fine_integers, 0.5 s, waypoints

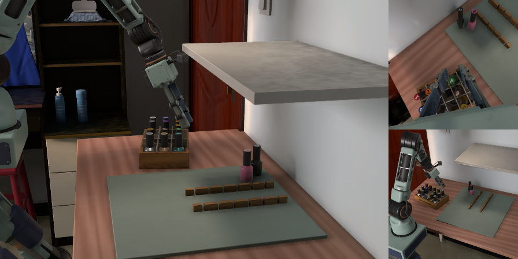R 553 72 138, 40 -16 -90, -38 -93 0, 35. Base. Camera 290 -1277 536, 20 93 -30, 98 -21 0
55275,7236,13797,29328,-5774,6627,3508,0,0,0

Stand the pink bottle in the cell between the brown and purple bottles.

67068,-9682,13282,26610,-9341,8271,3508,-2,-2,-1
